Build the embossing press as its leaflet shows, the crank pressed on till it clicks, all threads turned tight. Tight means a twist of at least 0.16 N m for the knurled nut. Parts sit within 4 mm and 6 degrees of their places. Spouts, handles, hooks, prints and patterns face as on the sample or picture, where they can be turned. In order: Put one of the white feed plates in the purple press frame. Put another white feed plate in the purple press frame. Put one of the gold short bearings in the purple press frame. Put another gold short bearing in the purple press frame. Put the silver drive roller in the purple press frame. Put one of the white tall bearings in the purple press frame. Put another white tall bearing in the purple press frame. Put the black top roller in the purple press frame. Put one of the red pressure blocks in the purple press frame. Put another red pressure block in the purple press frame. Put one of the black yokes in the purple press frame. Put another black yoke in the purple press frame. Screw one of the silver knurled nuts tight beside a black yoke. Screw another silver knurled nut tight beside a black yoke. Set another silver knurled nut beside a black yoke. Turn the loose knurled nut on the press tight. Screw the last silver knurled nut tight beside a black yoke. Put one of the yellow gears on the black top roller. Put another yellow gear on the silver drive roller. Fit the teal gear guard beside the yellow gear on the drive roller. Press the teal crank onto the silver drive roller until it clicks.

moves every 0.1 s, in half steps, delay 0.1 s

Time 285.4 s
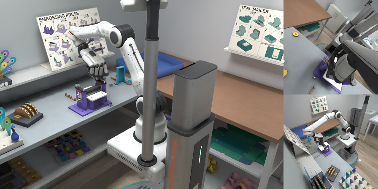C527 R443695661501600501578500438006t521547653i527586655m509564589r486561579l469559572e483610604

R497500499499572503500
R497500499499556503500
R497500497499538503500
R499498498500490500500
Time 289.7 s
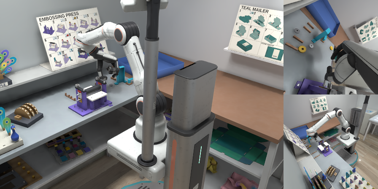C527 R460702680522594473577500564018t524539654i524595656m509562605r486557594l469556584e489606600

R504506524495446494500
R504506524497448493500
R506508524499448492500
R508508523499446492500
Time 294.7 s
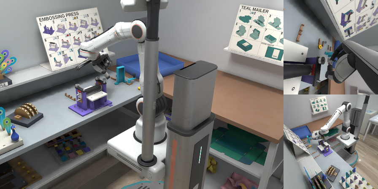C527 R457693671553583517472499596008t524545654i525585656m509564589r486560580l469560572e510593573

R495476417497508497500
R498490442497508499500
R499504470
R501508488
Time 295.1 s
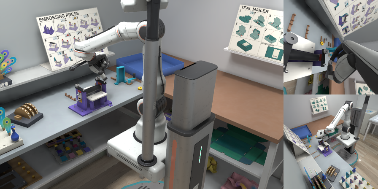C527 R455688653554583514477499597008t524546654i525585656m509564589r486561580l469560572e516592567

R501508497
R500502500497500499500t502506497i501495498
R501498502497500499500t501504498i500497499
hold
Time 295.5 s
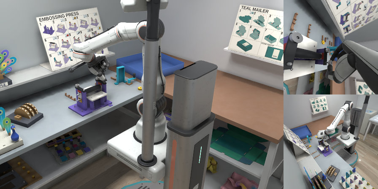C527 R455690652555583512478500598008t524545654i525586656m509564589r486561580l469560572e515592568

R502500499m500500501l500500501
Rr499500500
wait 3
R502500499
hold
hold
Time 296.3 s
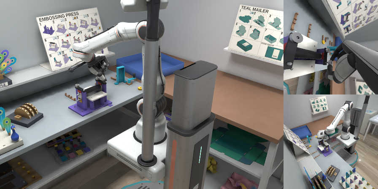C527 R456690651555583512478501598008t524545654i525586656m509564590r485561580l468560573e515592568

hold
R503500501503500501500
R503500503506500504500
R503502503508500503500
R503502501
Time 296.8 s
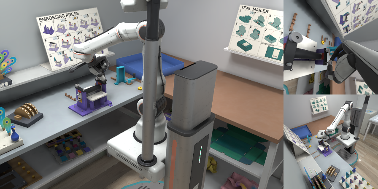C527 R456690652554583514478498598008t524545654i525586656m509564590r485561580l468560573e516592567

R503506501
R501508502
R501510502
R502510499
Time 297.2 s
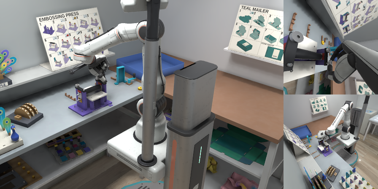C527 R456692652554583515478497598008t524545654i525586656m509564590r485561580l468560573e515592568

R502510499
R502508499
hold
Rt502505499i501496499
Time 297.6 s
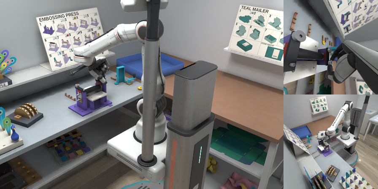C527 R456693652554583515478496598008t524545654i525586656m509564590r485561580l468560573e515593568

Rt502506498i501495498
R500500500t502507498i501494498m500500499l501500500
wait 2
Ri501494497
hold
R503500501t501504499i501496499
Rt500501500i500499500
Rt500499500i500501500l500500501
Rt500498500i500502500l500500501
Rt500498500i500502500l501500500
Rt500498500i499503500l501500500
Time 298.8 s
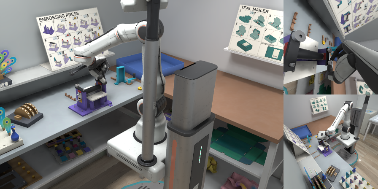C527 R456693652554583515478497598011t524543654i525588657m509564589r485561580l468560573e515593568

Rt500497500i499503500
Rt500498500i500503500m500499503r501499502l500499502
Ri500502500m500499508r501498506l499499502
Rm500497510r501498505l500498504
Rt500501500m500499510r501496506l501497508
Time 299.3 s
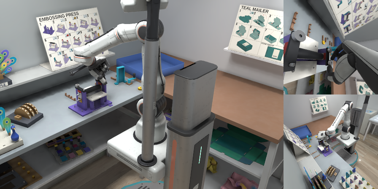C527 R456693652554583515478497598015t524541654i525592657m509563593r486559583l468559574e515593568

R502492499499500503500m500500507r500497505l502498507
R502486499497500508500m500501505r499498504l502499505
R503482501495500518500r499500503
R503486503492500530500l500500502
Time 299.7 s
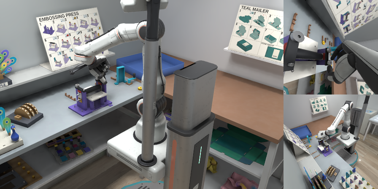C527 R456692652552584514478497598014t524541654i525592657m509562604r486556590l470556582e516592567

R505492502489500540500m500500501r500501502
R505496502487500545500r500501502
R504498500486500548500r500501502
R503502503489500544500
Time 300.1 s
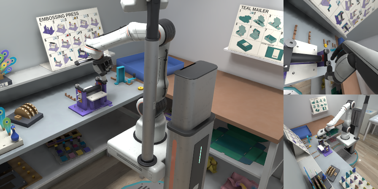C527 R455691652528596507479499598014t524541654i525592657m509562605r486556592l469556584e528593560

R503508503492500536500
R503512501494500525500
R502512499497500512500
R500508500500500504500
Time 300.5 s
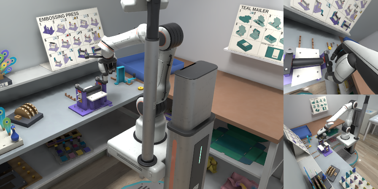C527 R454693652502600500479501598014t524541654i525592657m509562605r486557594l469556584e533594552

hold
R503502501
hold
Rt500500501
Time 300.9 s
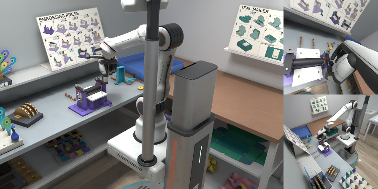C527 R454694652500600499479501598014t524541654i525592657m509562605r486557594l469556584e533594551

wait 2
R499498498501498502500i500495500
hold
R502500499i501495500
Ri501495500
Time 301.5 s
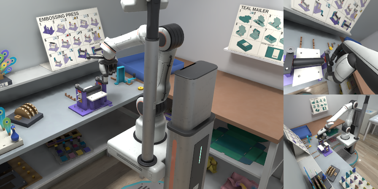C527 R454694652500600500478500598013t524541655i525589657m509562605r486557594l469556584e534595551

Ri501495500
Rt500501499i500499499
Rt500504498i500497498m500500499r500500499l501500499
Rt501507498i501495497m500499495r500500496l501501496
Rt501508497i501492496
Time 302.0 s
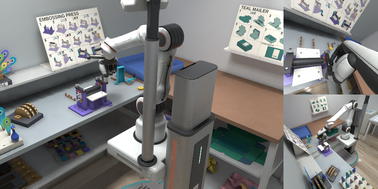C527 R454695652500600500478500598009t524543654i525585657m509562605r486557593l470556584e534595551

Rt500505498i501494497m500500495r500500496l501501496
Rt500503499i501496499m500500495r500500496l501501497
Ri501496499r500501496l500501497
Rm500500496r500501496l500501497
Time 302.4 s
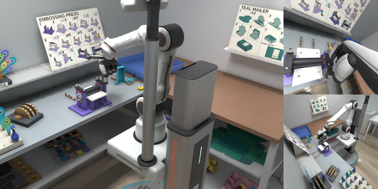C527 R454695652500600500478500598008t525544654i526585657m509561597r486557587l470558579e534595551

Rt500504499m500500496r500501496l500501497
hold
R500500500500512500500m500501497r499501497l500500497
R502500499499534498500
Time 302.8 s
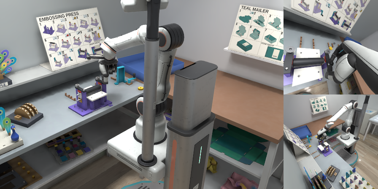C527 R454694652500600500479500598008t524544655i526585657m509561593r486558583l469559575e534595551

R501500497499558498500i501495498m500502498r499502498
R501500497499580498500t501505498i500494497
R501500497501592497500t502506498i501493497m500501498r500502499l500501499
R499500498501582497500t501507498r500502499
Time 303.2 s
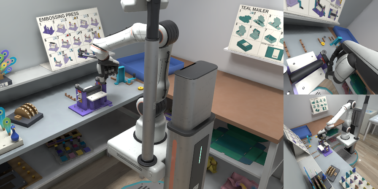C527 R454694651499600500527500596009t524544655i525584657m509564590r485560580l469559573e529593558

R499500498499562498500t501506498i501494498r500501499
R499500498497536499500t500502499i500498499m500500501r500499500l500499500
R499500498t501499500i500501500l500499501
Rt501498500i500501500
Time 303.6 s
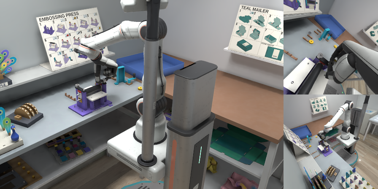C527 R454694651500600500561500579009t523544655i525585657m509564590r486560580l468559573e518592567

Rt501497500i500502500
Rl501500500
Rt500499500i500501499
R502500499t500501500
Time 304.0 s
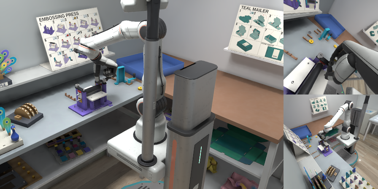C527 R454695651500600500561500580013t524541655i525588656m509564590r486560580l469559573e517592567

hold
R499500494
R497498488
R502498475
R512500468i500497500
R526500495i500494499
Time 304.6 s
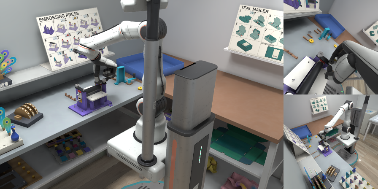C527 R454694649500600500561500580014t524542655i525592658m509564590r486560580l469559573e518592566

R531500530i501493498
R506500532t500501500i500499499m500499502r500499502l501499502
R476498515i500502500m500499507l500500504
R471498519i500503500m500499507r500499503l500500504
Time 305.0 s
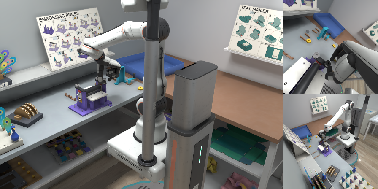C527 R458695651500600499560501580013t522541655i525586656m509563591r486559581l469558573e520592566

R478500530t503504499i500502500m500499505r500499503l500500502
R476500504l501499502
R471498469t502506498r500499503
R494498468m500500501l501499502
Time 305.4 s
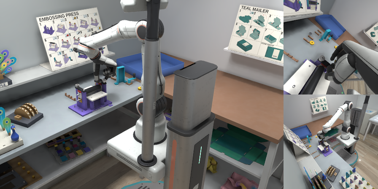C527 R452695654501600499561500580012t525542655i525589656m509562598r486558585l469558577e514593569

R524498485t499500500m500500504r500500503l500500502
R532502479t499499501i500496499r500500503l500500502
R525500469r500500503l501499502
R528500494i500495499l501499501
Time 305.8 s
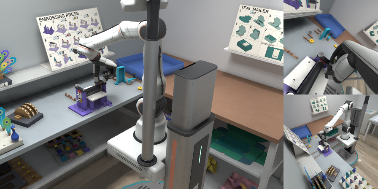C527 R454694649500600500560500580011t524544654i525593657m509562602r486557588l469557580e518592567

R531498530l501499501
R508500532i500498499r500500501
R478500514i500501500m500500502r500500502l501499502
R470500522
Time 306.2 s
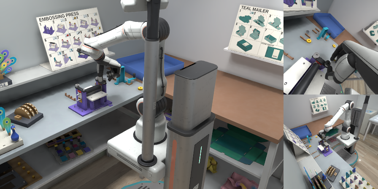C527 R458695651500600499560501580013t522541655i525588656m509562602r486557590l470556582e520592565

R479500531t503503499l500500501
R475498503t503505498
R471498469t502507498
R492498468t501503499
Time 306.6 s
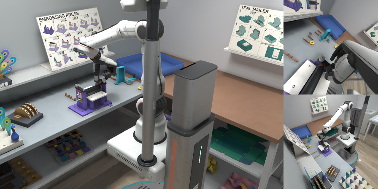C527 R452695654501600499561500580012t525542655i525590657m509562604r486557592l470555583e514593569

R522500490t499500500r500500501
R530502499t499499501l501500501
R520500500i500497499
R507498501t500499500
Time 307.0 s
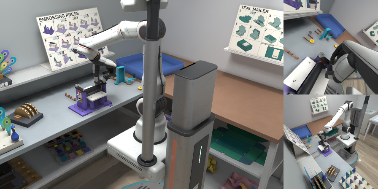C527 R453695651500600500560500580010t524545654i525591657m509562604r486557593l470556584e517592567

Ri500498499
hold
hold
R500500496
R500500491502500499500
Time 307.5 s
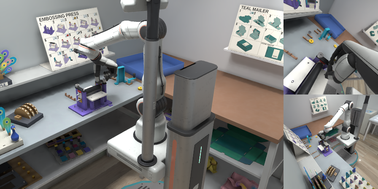C527 R454695651500600500561500580010t524544654i525589656m509562604r486557593l470555584e517592567

R505500478
R511500471
R525498497
R532498532i500496499
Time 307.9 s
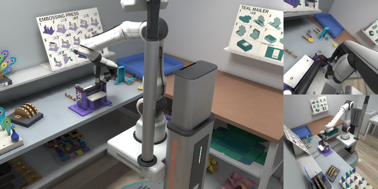C527 R455695647501600501561499580011t524544654i524592657m509562604r486557593l470555584e520592566

R509500533i500499500m500500501
R476500515
R470498520i500501500
R479500531t504504499
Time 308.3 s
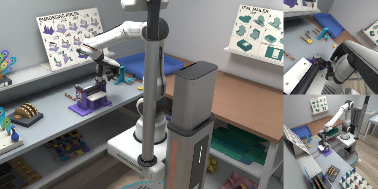C527 R456695651500600500560500580013t521541655i525589656m509561604r486557593l470555584e518592566

R474500505t504506499
R472500471t503508498
R494498468t501504499
R526498484t499500500r500500501
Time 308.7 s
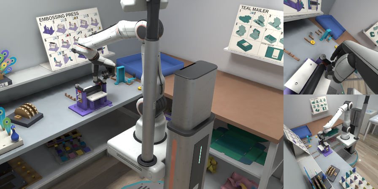C527 R450695652501600500561499580009t526545654i525590656m509562605r486557593l470555584e514593569

R532500479t498498500
R524500470t499498501i500497500
R527500497i500496499
R532498532
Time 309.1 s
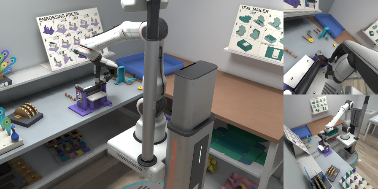C527 R455695647500600501560499580011t525544654i524592657m509562605r486557594l470555584e520592566

R508498532
R478498514i500501500
R470500522i500501500
R479500531t503504498
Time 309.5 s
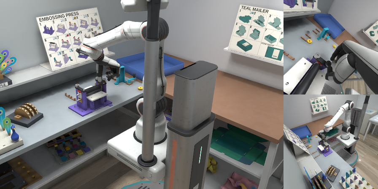C527 R456695651500600500560500580013t522540656i525589656m509562605r486557594l470556584e519592566

R474500505t503506497
R472500471t502509497
R495498469t501504499
R526498484t500500501
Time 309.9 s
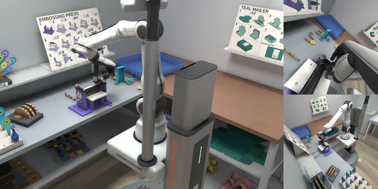C527 R450695652501600501561499580009t525545654i525590656m509562605r486557594l470556584e514593569

R531500477t499498501i500497499
R524498470
R528500498i500496499
R532500532
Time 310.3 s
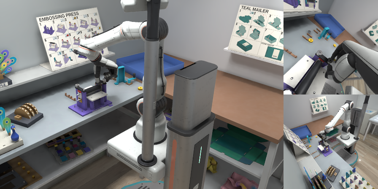C527 R455695647500600501560499580011t525544654i524592657m509562605r486557594l470556584e520592566

R508500532m499500501
R476498515i500501500
R470498522i500501500
R478498530t504504499
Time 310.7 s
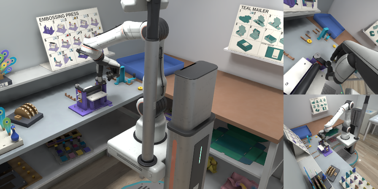C527 R456695651500600500560500580013t521541655i525589656m509561605r486557594l470556584e519592566

R476500504t504506498
R470500472t503509497
R492500468t501504499
R526498484t499500500
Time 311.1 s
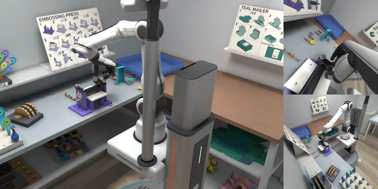C527 R450695652501600501561499580010t526545654i525590656m508562606r486557594l470556584e514593569

R534500478t499498501
R524498470i500497499
R527500497t499499500i500496499
R532500532i500495499
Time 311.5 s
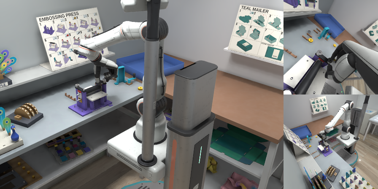C527 R455695647500600501560499580011t525544655i525592657m508562606r486557594l470556584e520592565

R508500532i500498500
R476498515i500499500
R470498522t503503500i500501500
R477498532
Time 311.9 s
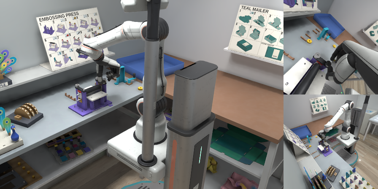C527 R456695651500600500560500580013t521541655i525589657m508561605r486557594l470556584e519592566

R474500505t504506499
R472500471t503508498i500499500
R496498467
R526498484t499500500
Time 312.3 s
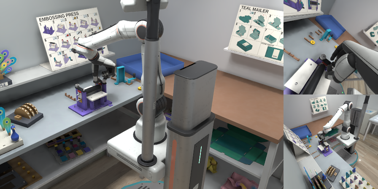C527 R450695652501600500561499580010t525545655i525590657m508561605r486557594l470556584e514593569

R532502479t499498500
R522500470t499498500i500497498
R527498497
R532498532i500496498
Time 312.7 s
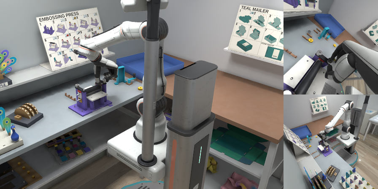C527 R455695647500600501560499580011t525544655i525592657m508562605r486557594l470556584e520592566

R508500532i500498500
R476500515i500499500
R470498520t503504499i500500501
R479500531
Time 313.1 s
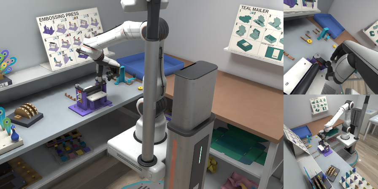C527 R456695651500600500560500580013t522540655i525589656m508561605r486557594l470556584e519592566

R476500504t504506499
R472500471t502508498
R492498468i500499499
R522498490t499500500
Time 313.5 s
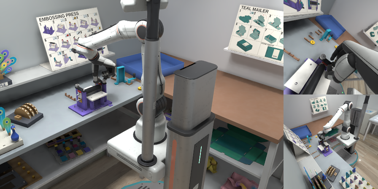C527 R450695652501600501561499580010t526545655i525590657m508561605r486557594l470556584e514593569

R529500500t499498501
R519500503499498503500
R508500503500486500500t499499500
R504500505500474500500i500497500
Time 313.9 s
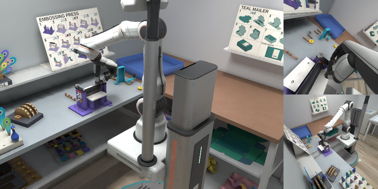C527 R454695651500600500560500580011t525544655i525590657m508561605r486557594l470556584e518592567

R503500503500466500500i500495500
R503500503500468500500
R503498501500480500500i501495500
Ri501495500
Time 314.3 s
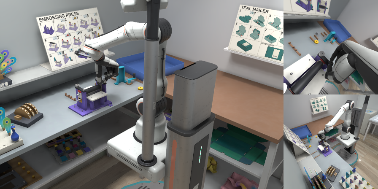C527 R454695651501600500541500591010t524542655i525587657m508561605r486557594l470556584e523592563

Ri500499499
Rt501508497i501494496m500500498r500500498l500500499
Rt502515494i502487493m501500495r500500496l500500496
Rt502520492i503483491r500500496l501500496
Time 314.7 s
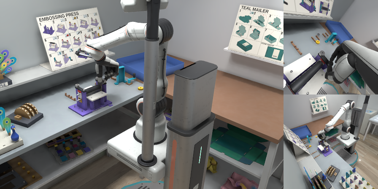C527 R454695651501600500538500592009t524543655i526585657m508561605r486557593l470556584e524592562

R500498500501510502500m500500495r500500496l501501496
R500498500501528502500t502519492i503483492m500500495r500500496l501501496
R500498500501548502500m500500496r499500496
R500500500498564501500i503483491m500500496r499501496l500501497
